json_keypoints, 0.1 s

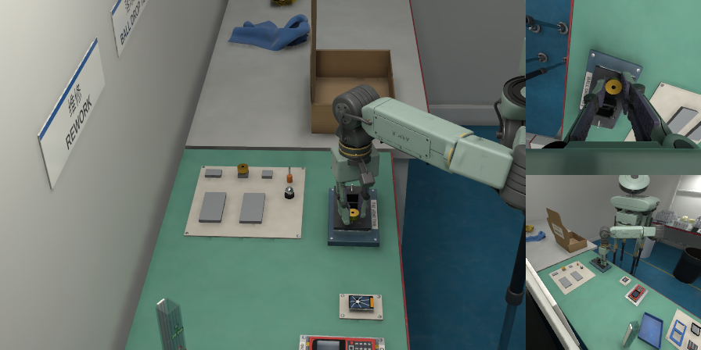R 591 24 68, 0 0 -100, 100 10 0, 24. Base. Camera 892 1244 1059, -8 -81 -58, -99 13 -4
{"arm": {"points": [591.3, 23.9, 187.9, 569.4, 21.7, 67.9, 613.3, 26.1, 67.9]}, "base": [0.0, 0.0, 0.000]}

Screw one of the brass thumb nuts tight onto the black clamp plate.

{"arm": {"points": [591.2, 23.9, 182.9, 571.9, 22.0, 62.9, 610.8, 25.8, 62.9]}, "base": [-0.2, -0.1, 0.000]}
